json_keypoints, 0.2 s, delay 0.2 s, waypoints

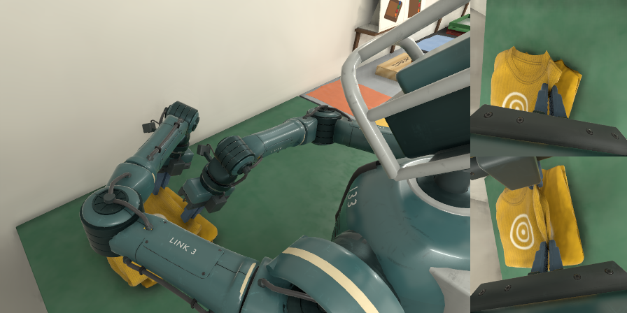R 423 182 86, 36 38 -86, 4 -92 -39, 6. L 551 189 82, 14 38 -91, 3 -92 -38, 6. Base. Camera -24 410 638, 61 -50 -62, -65 -76 -1
{"right": {"points": [379.8, 136.4, 189.0, 422.0, 193.3, 91.3, 423.1, 169.8, 81.4]}, "left": {"points": [534.2, 143.2, 192.1, 551.8, 177.0, 77.6, 551.1, 200.6, 87.3]}, "base": [0.0, 0.0, 0.000]}

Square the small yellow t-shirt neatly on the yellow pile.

{"right": {"points": [380.4, 129.6, 187.9, 421.6, 187.1, 90.2, 422.8, 164.4, 80.5]}, "left": {"points": [533.4, 138.4, 191.2, 550.8, 172.0, 76.6, 550.2, 195.7, 86.3]}, "base": [0.0, -0.4, 0.000]}
